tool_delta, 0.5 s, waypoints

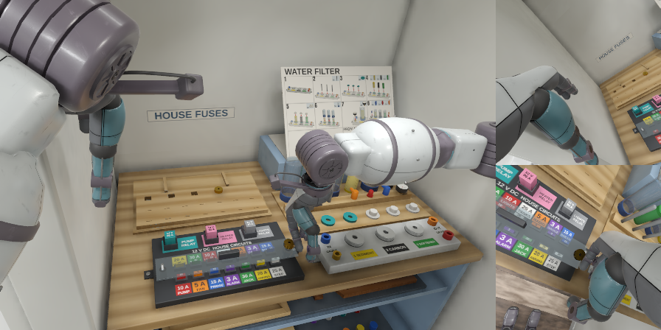R 172 564 556, 18 86 -48, -11 50 86, 38, tips 22 17 145, 22 97 146, 9 54 93. L -190 240 401, -19 96 18, 34 24 -91, 119, tips 22 14 152, 30 -130 154, 6 -130 154. Base. Camera 650, 4 52 85, 100 -7 0

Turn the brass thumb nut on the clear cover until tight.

R543524481500500499501t499499500i499502500m500500499 L499500499 B499500500
